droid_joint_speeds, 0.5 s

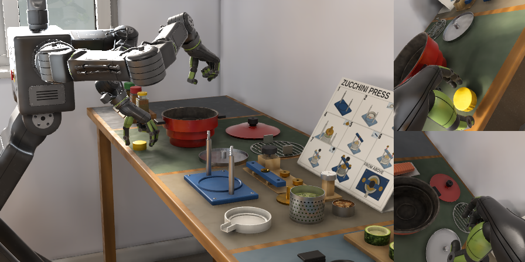R joints 95 56 -77 111 -101 73 -146, 499 -194 234, 0 1 -100, 92 38 0, 30, tips 16 16 107, 16 78 107, 6 43 75, -10 40 66, -21 39 59. L joints 92 8 -117 127 36 -75 106, 322 -59 23, 1 0 -100, -88 47 -1, 67, tips 16 -6 125, 24 -87 126, 6 -88 125, -10 -40 66, -21 -39 60. Torso joints 434. Base. Camera -197 -1999 611, 34 90 -27, 94 -35 -1

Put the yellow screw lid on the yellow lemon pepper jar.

[-0.02, 0.01, -0.01, 0.01, -0.02, -0.02, 0.01, 0.69, 0.000, 0.000, 0.000, 0.000, 0.000, 0.000, 0.000, 0.000, 0.000, 0.000, 0.000, 0.000, 0.000, 0.000, 0.000, -0.07, 0.01, 0.00, -0.03, -0.05, -0.02, -0.03, 0.34, -0.001, -0.012, 0.000, 0.000, 0.010, 0.000, 0.000, 0.012, 0.000, 0.000, 0.000, 0.000, 0.000, 0.000, 0.000, 0.012, 0.000, 0.000, 0.000]
